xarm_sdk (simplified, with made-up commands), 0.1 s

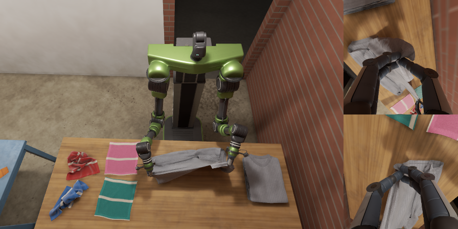R 578 -296 971, 26 0 -97, -89 -38 -24, 0, tips 0 -4 145, 12 6 148, -12 6 145. L 550 224 1125, 42 0 -91, 81 -45 37, 0, tips 0 4 141, 12 -8 144, -12 -8 144. Base. Camera 798 -151 2293, -46 1 -89, 1 100 0
right.set_servo_cartesian([578.1, -296.2, 971.2, -166.0, -5.7, -68.5])
right.set_gripper_position(0)
right.move_thumb(0.0, -4.1, 144.7)
right.move_index(11.5, 6.4, 147.5)
right.move_middle(-11.5, 6.3, 144.6)
left.set_servo_cartesian([550.0, 224.2, 1125.4, 157.6, -11.1, 65.5])
left.set_gripper_position(0)
left.move_thumb(0.0, 4.4, 140.7)
left.move_index(11.5, -7.8, 144.0)
left.move_middle(-11.5, -7.8, 144.0)
base.move(0.0, 0.0, 0.0)

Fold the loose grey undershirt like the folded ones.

right.set_servo_cartesian([589.6, -298.3, 952.8, -165.1, -6.0, -68.6])
right.move_thumb(0.0, 20.8, 129.1)
right.move_index(11.5, -17.3, 135.1)
right.move_middle(-11.5, -9.8, 136.8)
left.set_servo_cartesian([553.7, 221.2, 1103.6, 157.5, -11.1, 65.5])
left.move_thumb(0.0, -11.2, 131.8)
left.move_index(11.5, 6.4, 137.4)
left.move_middle(-11.5, 5.8, 137.7)
base.move(-0.2, 0.0, 0.0)
